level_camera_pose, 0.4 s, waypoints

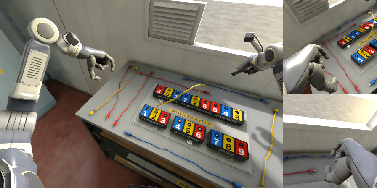R 454 377 497, -25 92 32, 77 -1 64, 17, tips 17 24 107, 17 70 107, 6 43 74, -10 40 66, -22 39 60. L -150 336 421, 27 94 -21, -62 0 -78, 38, tips 15 -10 115, 15 -84 116, 7 -43 74, -10 -40 66, -22 -39 59. Base. Camera 1388, 0 73 68, 100 0 0
R614594374475592532577499564017t500500500i500500500m500500500r500500500l500500500 L462584355527594479438500422038t500500500i500500500m500500500r500500500l500500500 B500500500

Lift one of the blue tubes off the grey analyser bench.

R629600383488591541596500528017i499500500r500500499l501500499 Lm500500499l500500499
